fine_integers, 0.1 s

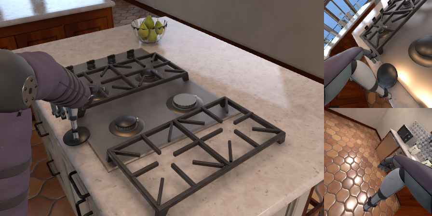R 564 22 227, 0 0 -100, 100 0 0, 114, tips 15 -24 137, 21 109 141, 4 109 141, -13 110 136, -28 111 118. L -47 697 47, 0 -1 -100, 51 -86 0, 104, tips 15 18 139, 24 -101 140, 6 -101 141, -9 -32 70, -22 -32 62. Camera 411 -19 635, -19 81 -55, 98 21 -2
56415,2222,22728,22213,22205,-31,11420,1511,-2437,13742,2105,10921,14063,394,10946,14055,-1255,10998,13595,-2808,11107,11815,-4657,69683,4654,30235,8307,-64,10390,1514,1775,13946,2385,-10122,14045,622,-10108,14074,-859,-3194,7027,-2205,-3165,6242

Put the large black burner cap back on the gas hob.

56415,2217,22725,22220,22212,-22,11420,1511,-2436,13742,2105,10920,14064,394,10946,14055,-1255,10998,13595,-2808,11107,11815,-4605,70165,4760,29405,11207,-65,10331,1532,1701,13986,2382,-10192,14050,635,-10050,14108,-861,-3193,7037,-2206,-3172,6280
